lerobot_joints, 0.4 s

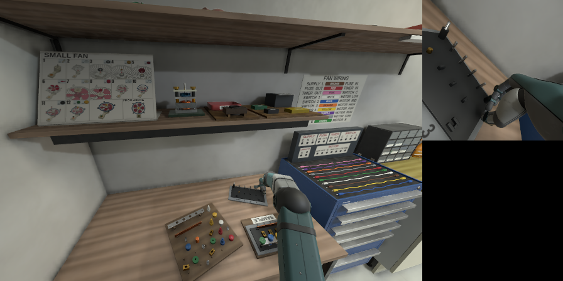R joints 18 57 64 20 -14, 777 -222 37, 2 -16 -99, 99 -11 4, 12, tips 15 27 125, 20 39 113, 4 67 125. Torso joints 568. Base. Camera 32 168 737, 92 -4 -39, -4 -100 0
{"j1.pos": 17.6, "j2.pos": 56.6, "j3.pos": 63.8, "j4.pos": 19.5, "j5.pos": -14.3, "grip.pos": 12, "thumb_x.pos": 15.0, "thumb_y.pos": 26.5, "thumb_z.pos": 124.7, "index_x.pos": 19.9, "index_y.pos": 38.7, "index_z.pos": 113.1, "middle_x.pos": 4.4, "middle_y.pos": 67.4, "middle_z.pos": 125.4, "t1.pos": 568.0, "forward.pos": 0.0, "left.pos": 0.0, "turn_left.pos": 0.0}

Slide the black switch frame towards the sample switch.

{"j1.pos": 17.5, "j2.pos": 56.5, "j3.pos": 63.0, "j4.pos": 20.6, "j5.pos": -14.3, "grip.pos": 27, "thumb_x.pos": 15.2, "thumb_y.pos": 26.2, "thumb_z.pos": 124.6, "index_x.pos": 19.8, "index_y.pos": 71.3, "index_z.pos": 125.5, "middle_x.pos": 4.4, "middle_y.pos": 67.5, "middle_z.pos": 125.4, "t1.pos": 568.0, "forward.pos": 0.1, "left.pos": 0.0, "turn_left.pos": 0.0}
